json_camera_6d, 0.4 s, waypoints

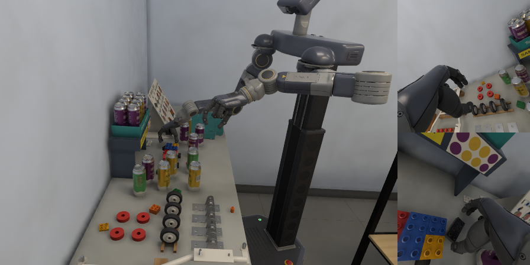R -164 50 1517, -6 91 41, -92 -21 33, 76, tips 15 1 124, 24 92 125, 7 92 125, -10 40 66, -21 39 59. L 51 -34 981, -42 86 29, 87 29 40, 41, tips 15 -19 124, 24 -75 126, 7 -75 126, -10 -40 66, -21 -39 60. Base. Camera 1568, 6 -91 -42
{"right": {"position": [-0.164, 0.050, 1.517], "rotation": [-0.384, 0.361, -0.849, -0.921, -0.205, 0.330], "gripper": 0.076, "thumb": [0.015, 0.001, 0.124], "index": [0.024, 0.092, 0.125], "middle": [0.007, 0.092, 0.125], "ring": [-0.010, 0.040, 0.066], "little": [-0.021, 0.039, 0.059]}, "left": {"position": [0.051, -0.034, 0.981], "rotation": [-0.265, -0.416, 0.870, 0.870, 0.285, 0.401], "gripper": 0.041, "thumb": [0.015, -0.019, 0.124], "index": [0.024, -0.075, 0.126], "middle": [0.007, -0.075, 0.126], "ring": [-0.010, -0.040, 0.066], "little": [-0.021, -0.039, 0.060]}, "base": [0.000, 0.000, 0.000]}

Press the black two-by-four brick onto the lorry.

{"right": {"position": [-0.165, 0.059, 1.525], "rotation": [-0.471, 0.340, -0.814, -0.881, -0.240, 0.409], "gripper": 0.076, "thumb": [0.015, 0.001, 0.124], "index": [0.024, 0.092, 0.125], "middle": [0.007, 0.092, 0.125], "ring": [-0.010, 0.040, 0.066], "little": [-0.021, 0.039, 0.059]}, "left": {"position": [0.052, -0.035, 0.981], "rotation": [-0.265, -0.416, 0.870, 0.870, 0.286, 0.401], "gripper": 0.042, "thumb": [0.015, -0.018, 0.124], "index": [0.024, -0.075, 0.126], "middle": [0.006, -0.075, 0.126], "ring": [-0.010, -0.040, 0.066], "little": [-0.021, -0.039, 0.059]}, "base": [0.000, 0.000, 0.000]}
